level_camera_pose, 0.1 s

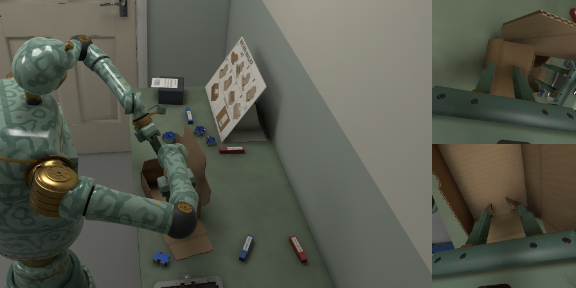R -31 1175 1163, 12 99 5, 92 -13 38, 51. L -106 1132 1352, 51 80 -32, 33 -53 -78, 33. Base. Camera 1245, 5 62 78, 100 -8 0
R492794541512599505592487538051 L474783588551580468533447422033 B500500500

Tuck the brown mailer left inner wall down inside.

R493797540512599506592487538051 L477788585556579475534451420047
